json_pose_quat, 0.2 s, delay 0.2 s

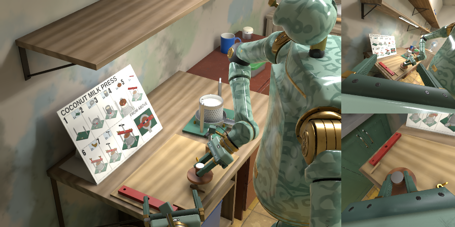R 305 -214 79, 74 20 -64, 26 -97 -1, 31. L 379 224 343, 16 -98 -7, -99 -16 5, 110. Base. Camera 322 1128 1175, 5 -84 -54, -100 -5 -2
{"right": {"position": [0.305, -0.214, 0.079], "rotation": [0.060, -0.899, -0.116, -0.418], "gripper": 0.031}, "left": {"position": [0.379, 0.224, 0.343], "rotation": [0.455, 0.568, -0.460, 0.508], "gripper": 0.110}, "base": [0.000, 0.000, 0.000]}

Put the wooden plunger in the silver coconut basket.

{"right": {"position": [0.242, -0.286, 0.091], "rotation": [0.031, -0.905, -0.053, -0.421], "gripper": 0.021}, "left": {"position": [0.379, 0.225, 0.343]}}
